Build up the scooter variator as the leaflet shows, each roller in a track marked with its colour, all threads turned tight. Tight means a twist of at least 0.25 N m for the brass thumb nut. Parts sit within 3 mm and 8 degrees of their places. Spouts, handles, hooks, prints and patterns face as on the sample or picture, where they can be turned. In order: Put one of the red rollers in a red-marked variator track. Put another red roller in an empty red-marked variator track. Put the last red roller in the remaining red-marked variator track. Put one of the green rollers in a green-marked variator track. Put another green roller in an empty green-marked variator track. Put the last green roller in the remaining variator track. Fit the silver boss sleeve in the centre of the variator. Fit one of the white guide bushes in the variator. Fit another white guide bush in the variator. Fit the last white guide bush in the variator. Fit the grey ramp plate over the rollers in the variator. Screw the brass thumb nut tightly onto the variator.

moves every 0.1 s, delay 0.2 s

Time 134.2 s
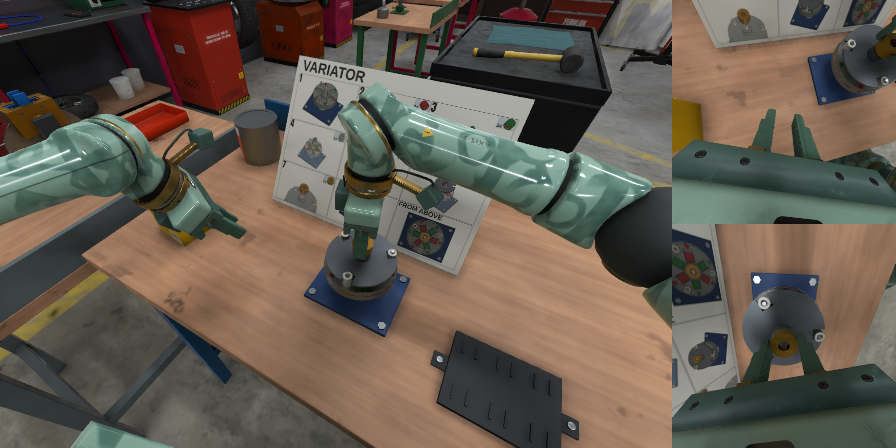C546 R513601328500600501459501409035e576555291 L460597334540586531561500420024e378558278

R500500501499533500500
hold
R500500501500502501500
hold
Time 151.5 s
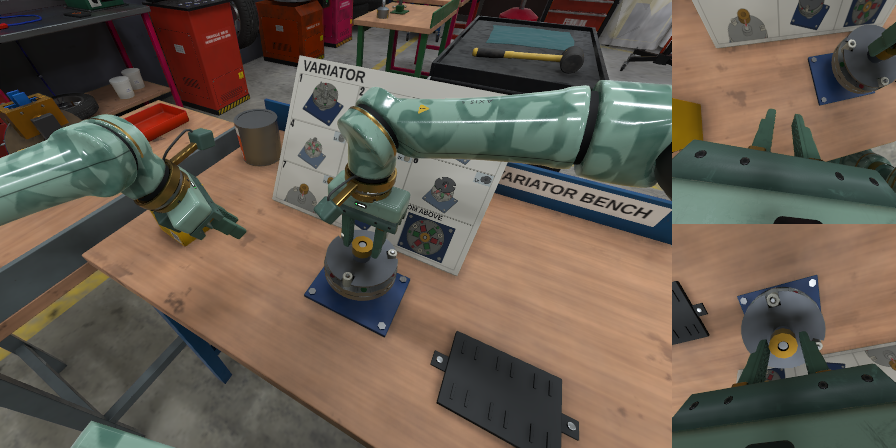C546 R513602328500600500412500548042e574531291 L460597334540586531561500420024e378558278

R501499500500521500500
R500500499500541500500e502507501
R500500500500551500500
R500500500499553500500
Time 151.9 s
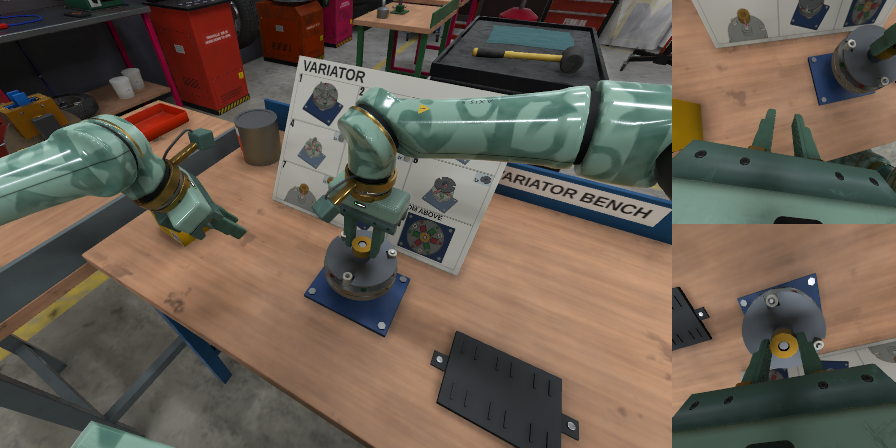C546 R513602328500600500423500564035e575532291 L460597334540586531561500420024e378558278

R500500500499553500500
R499500500499554499500
R500500500499554499500
R500500500499554499500e501510501
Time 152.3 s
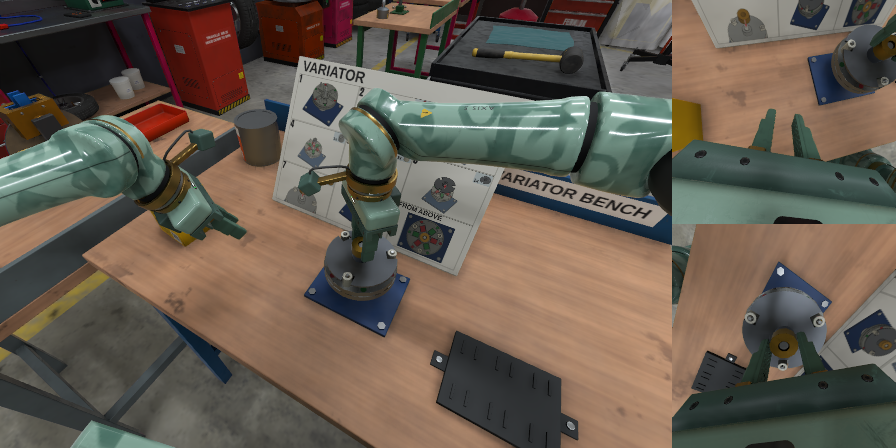C546 R513602328500600500488500599036e576535291 L460597334540586531561500420024e378559278

R500500500499554500490
R500500500498554500490
R501500499498554500490
R501500499498554500490
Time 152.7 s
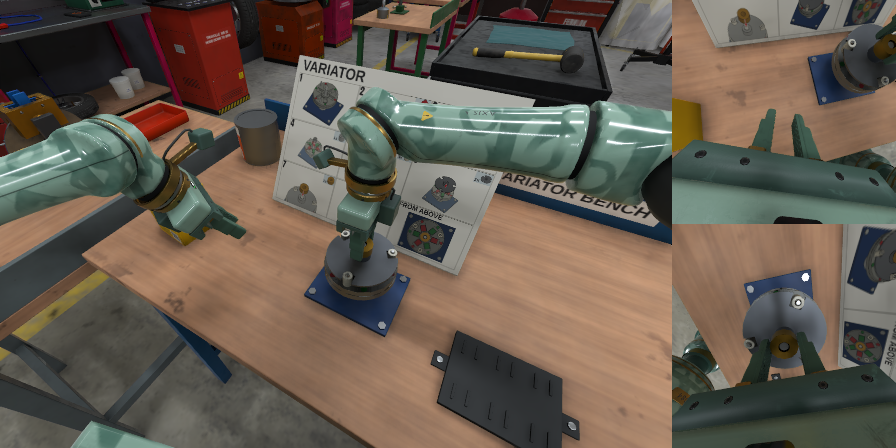C546 R513602328500600501560499580036e577538291 L460597334540586531561500420024e378558278

R500500499498554500490
R500500500498555500490
R500500500499555500490
R500500499499554500490e500513500
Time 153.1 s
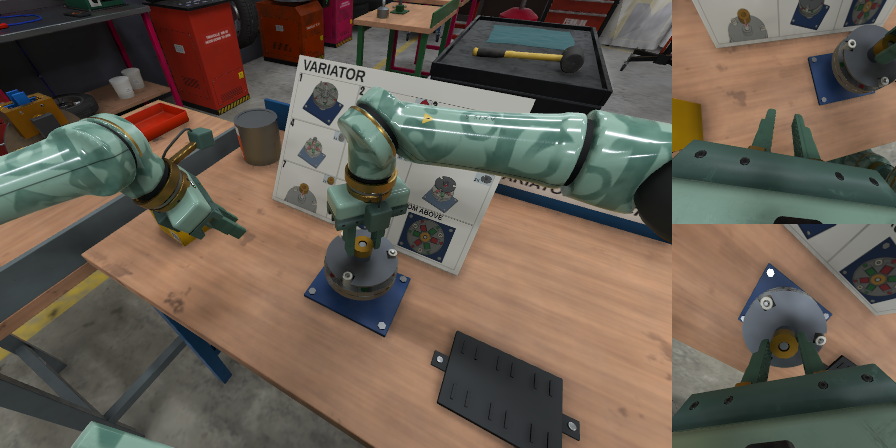C546 R513602328501600501599499516036e576541292 L460597334540586531561500420024e378558278

R500500499499554501500
R500500499500551501500
R500500500500533500500
R500500500500514500500
